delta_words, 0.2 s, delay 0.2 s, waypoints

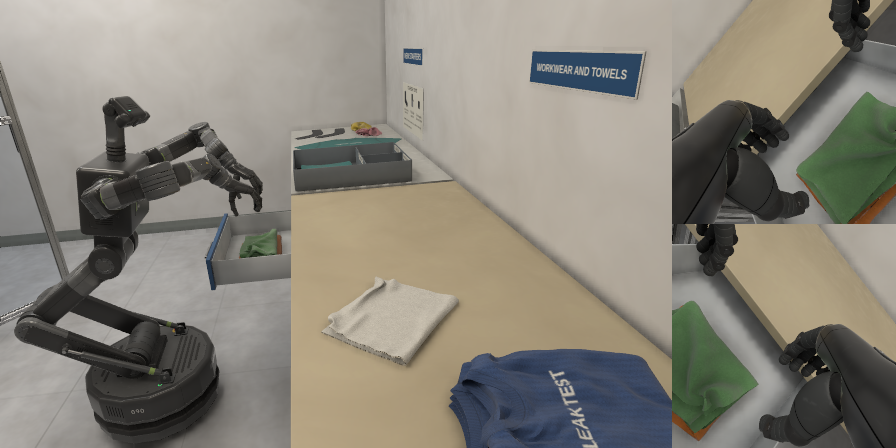R -371 555 1564, 4 100 2, 88 -5 47, 60, tips 15 10 124, 21 84 125, 4 84 125, -13 85 121, -27 87 109. L -396 555 1744, 5 100 -1, -98 5 21, 60, tips 15 -9 124, 21 -84 125, 4 -84 125, -13 -85 122, -28 -87 109. Base. Camera 1458, -2 37 93, 100 6 0

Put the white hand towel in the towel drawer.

R left 1 away 1 tipaway 0t500500500i500500500m500500500r500500500l500500500 L left 1 away 1 tipaway 0 close 1t500500500i500499500m500500500r500500500l501500501 B502439518
